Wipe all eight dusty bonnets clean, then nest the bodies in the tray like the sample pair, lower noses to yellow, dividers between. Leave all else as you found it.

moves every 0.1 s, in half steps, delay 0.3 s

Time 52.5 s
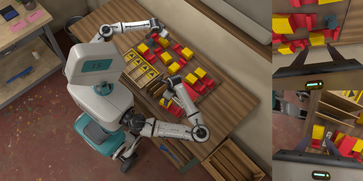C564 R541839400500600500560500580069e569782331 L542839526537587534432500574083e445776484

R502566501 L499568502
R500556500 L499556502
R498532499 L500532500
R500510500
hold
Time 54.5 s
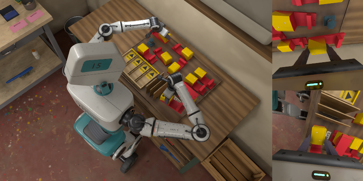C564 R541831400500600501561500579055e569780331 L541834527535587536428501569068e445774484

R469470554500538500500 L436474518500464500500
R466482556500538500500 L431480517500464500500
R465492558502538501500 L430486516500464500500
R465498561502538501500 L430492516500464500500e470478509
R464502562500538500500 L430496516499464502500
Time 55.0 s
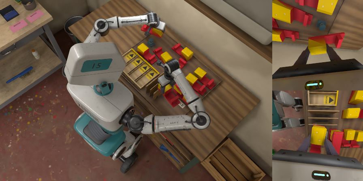C564 R535819411500600500584500554055e569771345 L527823531521586546409500542068e440765485

R465504561501538498500 L428496515499464502500
R465506561503538499500e480482561 L429498513500464500500
R463506560502538501500e476482558 L429498513500462500500
R463506560500538500500 L429498513499462502500
R465506561501538498500 L429500513499464502500
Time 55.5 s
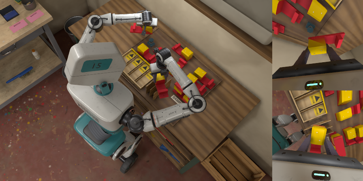C564 R525819427500600500598500520055e565767364 L508821535505586550400500508068e432760488

R465506561503538499500 L429498513500464500500
R463506560502538501500 L427498512500464500500e474490507
R463508560500538500500 L429498513500464500500e475490505
R465510561500538500500 L429498513499464502500e478496505
R466512559503538499500 L430498512499464502500
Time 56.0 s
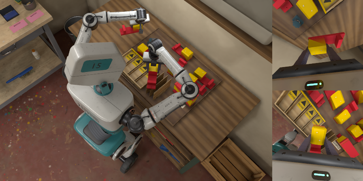C564 R515821444500600500599500484055e557763380 L489821539487587548404501474068e424759490

R466514556503538499500 L430498512500464500500
R466520556500538500500 L431498510500464500500
R467528555500538500500 L437498509500468500500
R473540545503538499500 L462498506501480503500
R481552533503536499500 L487498501
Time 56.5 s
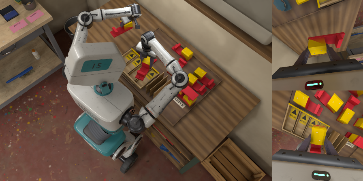C564 R506824460500600500586500450055e547763395 L469821542472587541418501443068e417758492

R490564520500524500500
R497568508500512500500
R497544501
hold
hold
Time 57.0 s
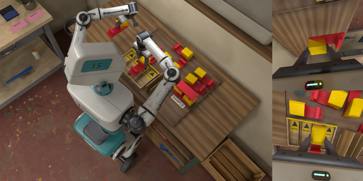C564 R500838470500600500568500427055e538768405 L462821543466586537426500433068e414759493

hold
R500522500
R500544500
R498546499
R500536500500500500510
R498520499500500500507
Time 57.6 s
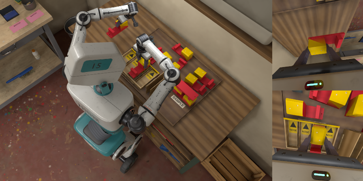C564 R500845469500600500567500426055e539773405 L462821543466586537426500433068e414759493

R500506500
hold
hold
hold
R501494498
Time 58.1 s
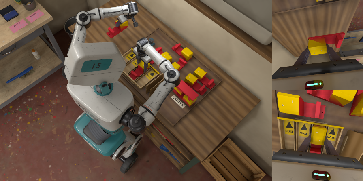C564 R500852469500600500568500426056e539776406 L462820543466586537426500433068e414759493

R501464498
R502434501502498501500
R508434505504486501500
R517454511506472499500
R528472516506464499500
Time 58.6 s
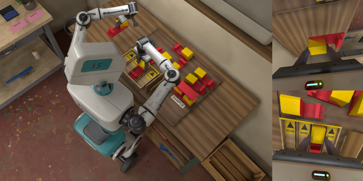C564 R500847469500600500568500426062e539774405 L462821543466586537426500433068e414759493

R536482521507462500507
R538490522507462500500
R538496522508462498500
R540498523508464498500
R541500522508464498500
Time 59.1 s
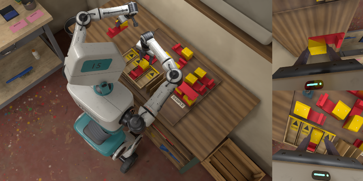C564 R507837473499600506586504449062e541770403 L462821543466586537426500433068e414759493

R541502522508462498500
R538502522507462500500
R538502522507464500500
R538504522508464498500 L502500494
R538504522508462498500 L510510471
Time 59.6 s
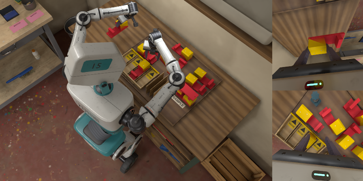C564 R518837480497599513598505482069e545772400 L462821543466586537426500433068e414759493

R538504522508462498500 L521520442e505494496
R538504522508462498500 L528530420498500499500e510494495
R539504521508462498500 L532532411
R538504522508464498500 L532536406
R538504522508464498500 L532536406
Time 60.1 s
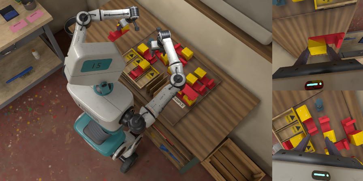C564 R528838486492598518598504517069e546776400 L465824535467586538426500433068e415758493

R536504521508462498500 L531538408
R535502520508464498500 L531542413e540508490
R523502513506478499500 L524546430e537510491
L517548449e530516494
L509532472498500499500
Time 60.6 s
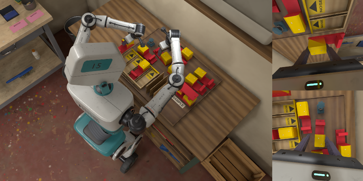C564 R538839492486597521586501550069e544779402 L474834510467587537426500433068e422760491

hold
hold
hold
hold
hold
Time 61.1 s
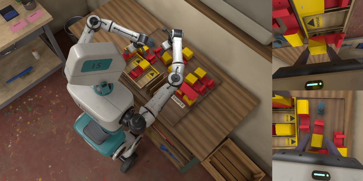C564 R540839493485596522583500556069e543780403 L477842500467587537426500433068e429762490

R500530500 L500520500
R500558500 L500542500
R500568500 L502546501502500501500
R499556502 L500536500
R498532499 L500518500
hold
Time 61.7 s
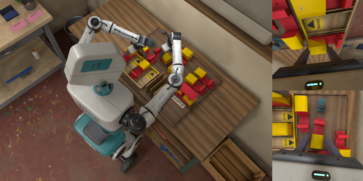C564 R540849493485597522583500555069e543785403 L478849501467587537426500433068e430766490

hold
R500500500500500500477 L500500500500500500510
L500502500500500500508
hold
hold
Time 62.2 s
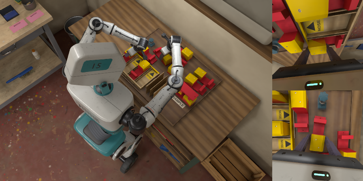C564 R540853493485596522583500555069e544787403 L477851501467587537426500433068e431768490

R499494502500500500490 L500494500
R499464502500500500490 L500464500
R500432500500498500490 L500434500498502499500e487462494
R498428496500486500500 L499426497497508501500
R493444493500472500500 L501436498494516501500
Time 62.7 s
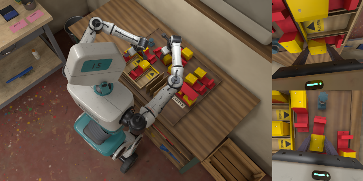C564 R540852493485597522583500555055e543787403 L477850501467587537426500433076e431768490

R489458488500464500500 L503454502490524501500
R483464482500462500500 L508470503487532501507
R479470477500464500500 L512478503487534501500
R478472471500464500500 L514482504487534501500
R478478469500462500500 L517486506487534501500
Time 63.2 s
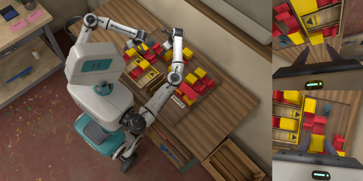C564 R538837491481597518569500572055e542780404 L478834501472589537417497445076e425759490

R476482468500462500500 L522492507487534501500
R473484468499464502500 L525498509487534501500e493502503
R474486466499464502500 L524504511487536501500e495504504
R472488465500462500500 L523506508488536500500e494508506
R472488465500462500500 L523508508488534500500e496514507
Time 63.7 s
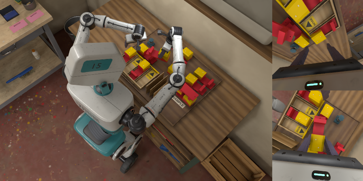C564 R532830483476597511540500592055e544777402 L483830502483593533403491476083e421759491

R472490465500464500500 L523510508486534500500e498516506
R472492465499464502500 L522512507486534500500e499514504
R472494465499462502500 L522512507488534500500
R474494464500462500500 L522512507487536501500
R475496465500464500500 L522512507487536501500
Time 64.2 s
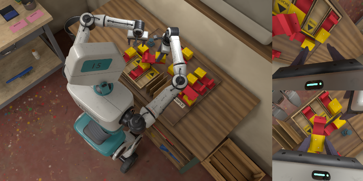C564 R524828473474597502506499600055e547776398 L489832505492597525401489510083e420761493

R474498466498464499500 L521512504488534500500
R472502465497462501500 L521512504488534500500
R474506464499462502500 L520510506487534501500
R479514467500464500500 L520512506487536501500
R481520471500464500500 L520512506487536501500
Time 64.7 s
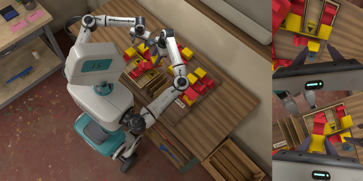C564 R517827464476597493471500596055e549777397 L495836506498599515410492542083e421766494

R484528477499462502500 L520512506486534500500
R489536483499464502500e498510503 L518512505488532500500
R495552492500476500500e500516500 L511506505494520498500
R498558496500490500500e502528501 Le503498499
R498540499500496500500 L500500500
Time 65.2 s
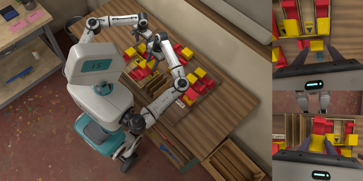C564 R512832456479597484439500579055e550780396 L501839508500600502428499570083e426771493

hold
hold
hold
hold
hold
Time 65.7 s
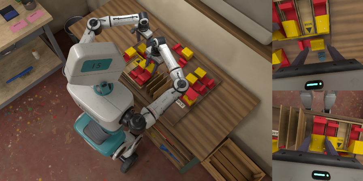C564 R511842455481597483432500574055e550784397 L502839508501600500433500574083e428772493

R502522501 L500530500
R502544501 L500558500
R502548501 L500568500
R500534500 L500556500
R500518500 L501532498
L500510500
L500500500
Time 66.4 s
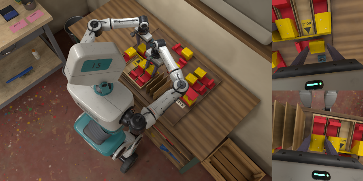C564 R512849455481597483433500574055e550788396 L502849508501600500433500574083e428777494

R500502500500500500510 L500500500500500500476
R500502500500500500507
hold
hold
hold
hold
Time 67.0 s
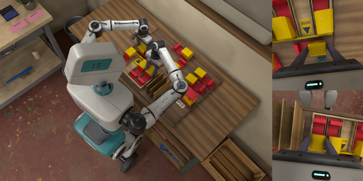C564 R512852456481597482433500574055e550789397 L502853508501600500433500574083e428779494

R500494500 L500494500500500500490e506490499
R500466500 L500466500e504478498
R503436499501500498500 L500434500500502500500e501464496
R512416503505500496500 L500416500500506500500
R529414507507498493500 L498418499500510500500
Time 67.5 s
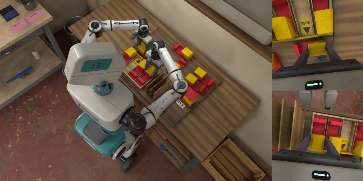C564 R512851456481597482433500574062e550789396 L502853508500600500433500574068e428779494

R556432513508498491500 L499436497500522500500
R582456518509498489507 L498454496500532500500
R598482518510498488500 L497464493499536502500
R601502521510498488500 L497464491500536500500
R601516521509498489500 L494464487500534500500
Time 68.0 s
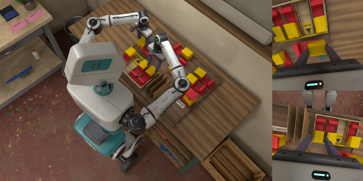C564 R518832457485598487432499573062e551778395 L502834508501600500440500580068e428770492

R595526519509498489500 L491468485500534500500
R576540516509498489500 L490472479500536500500
R554546512509498489500 L489476473500536500500e486482500
R529532507 L485480471500536500500
L484484470499536502500
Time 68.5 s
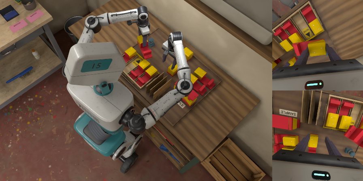C564 R545833462495600496431500572069e554777391 L500825505500600500470500595068e426767492

L483488467499536502500
L484494466500536500500
L484500466498536499500
R500500500 L485506469497534501500
L485512471499534502500
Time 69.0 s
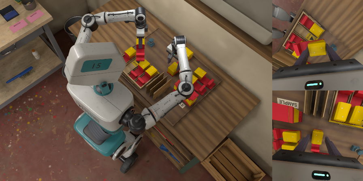C564 R553839464500600500430500571069e555780390 L496820497500600500504500600068e422764493

L487520472500536500500
L491526477500536500500e490508505
L492530483499536502500e492510505
L493534488499536502500e494516506
L495536492498536499500e494518506
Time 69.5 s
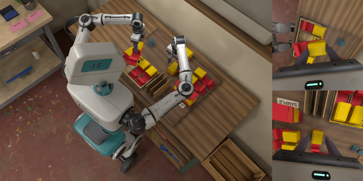C564 R553839464500600500430500571069e555780390 L492823489500600500537499593068e418766494

L498536496500534500500
L499538497500532500500
L501550498500522500500
L498558499500512500500
L500538500
